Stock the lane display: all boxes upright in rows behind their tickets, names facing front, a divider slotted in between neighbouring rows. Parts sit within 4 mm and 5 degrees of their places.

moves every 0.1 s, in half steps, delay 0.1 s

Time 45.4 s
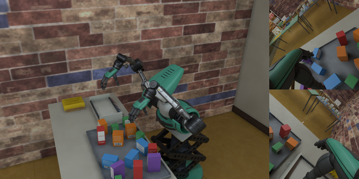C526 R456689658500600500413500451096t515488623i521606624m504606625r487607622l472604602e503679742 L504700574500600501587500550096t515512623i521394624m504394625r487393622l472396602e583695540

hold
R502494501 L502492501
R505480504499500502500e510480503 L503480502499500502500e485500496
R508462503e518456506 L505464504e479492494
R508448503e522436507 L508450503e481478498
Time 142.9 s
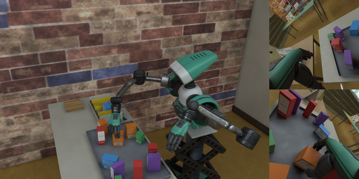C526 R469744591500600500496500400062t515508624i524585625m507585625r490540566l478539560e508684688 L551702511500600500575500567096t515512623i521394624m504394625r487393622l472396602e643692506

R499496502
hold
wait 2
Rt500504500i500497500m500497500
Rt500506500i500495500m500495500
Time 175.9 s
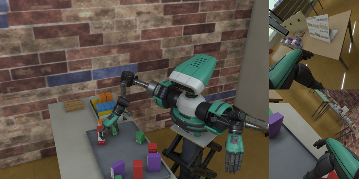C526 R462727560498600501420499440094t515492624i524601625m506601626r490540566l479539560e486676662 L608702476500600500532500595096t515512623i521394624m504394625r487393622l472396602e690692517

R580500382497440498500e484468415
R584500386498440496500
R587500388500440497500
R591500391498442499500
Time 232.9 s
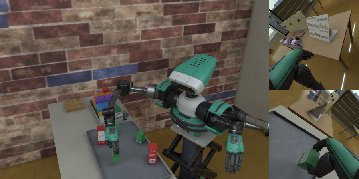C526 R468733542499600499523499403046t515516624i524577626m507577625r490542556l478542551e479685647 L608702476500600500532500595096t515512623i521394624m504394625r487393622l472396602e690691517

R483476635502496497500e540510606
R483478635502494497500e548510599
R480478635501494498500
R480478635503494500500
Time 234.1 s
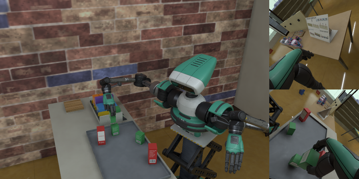C526 R457721627500600499532499405045t516516624i524577626m507577625r490543556l478542551e513694695 L608702476500600500532500595096t515512623i521394624m504394625r487393622l472396602e690691517

R482488637501494498500
R482492632501496498500
R482496622503496500500
R486500598503496500500
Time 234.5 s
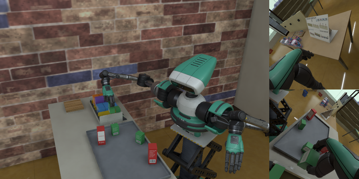C526 R454719651500600498535499406045t516516624i524577626m507577625r490543556l478542551e517695697 L608702476500600500532500595096t515512623i521394624m504394625r487393622l472396602e690691517

R491504568e496504499
R495504536
hold
hold
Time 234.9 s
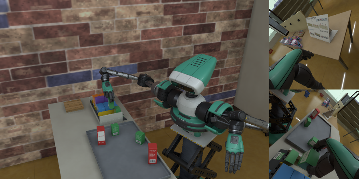C526 R452719666500600499536499407045t516516624i524577626m507577625r490543556l478542551e517696697 L608702476500600500532500595096t515512623i521394624m504394625r487393622l472396602e690691517

hold
R498510499504498498500
R498522499504496498500
R501536498504496498500
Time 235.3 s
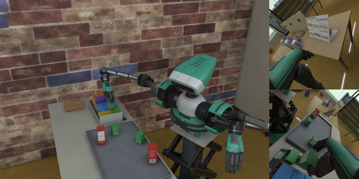C526 R452721666501600501537501407045t516516624i524577626m507577625r490543556l478542551e517695697 L608702476500600500532500595096t515512623i521394624m504394625r487393622l472396602e690691517

R503546500
R506556502
R507560500502500501500
R508550496505500504500
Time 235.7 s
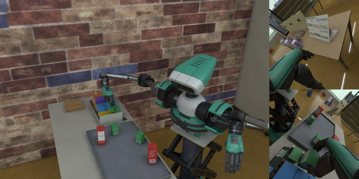C526 R453729666501600502538502408045t516516624i524577626m507577625r490543556l478542551e519696698 L608702476500600500532500595096t515512623i521394624m504394625r487393622l472396602e690691517

R506538492508500503500
R505530494508500503500
R504528495506500505500
R506526499503500502500
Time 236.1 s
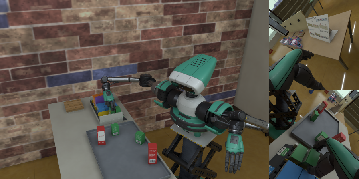C526 R454739665499600507538507408045t516516624i524577626m507577625r490543556l478542551e521696699 L608702476500600500532500595096t515512623i521394624m504394625r487393622l472396602e690691517

R504524501
R502516501
hold
R500504500
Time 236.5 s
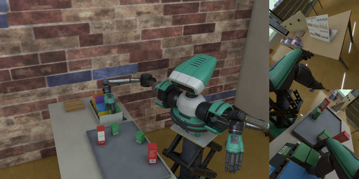C526 R454742665498600508538508408045t516516624i524577626m507576625r490543556l478542551e522696700 L608702476500600500532500595096t515512623i521394624m504394625r487393622l472396602e690691517

hold
R500500500
hold
hold
hold
R500500500
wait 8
Rt501510499i499495500m500496500
Rt500501500i500499500m500499500
R500500500t500499500i500501500m500501500
Rt500499500i500502500m500502500
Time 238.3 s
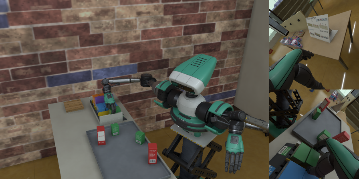C526 R455742665499600508538508408048t516515625i524577626m507577625r490543556l478542551e522696700 L608702476500600500532500595096t515512623i521394624m504394625r487393622l472396602e690691517

Rt500499500i500502500m500502500
hold
R500496500
R500486500
R501474498
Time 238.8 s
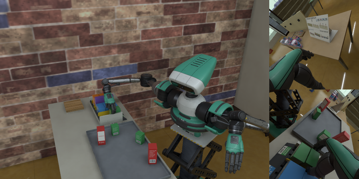C526 R454742665499600508538508408051t516513625i524579626m507579625r490543556l478542551e522696700 L608702476500600500532500595096t515512623i521394624m504394625r487393622l472396602e690691517

R501460496
R509458484500496500500
R522470461498488499500r500500501l500500501
R541482433500480497500r500499502l500498504
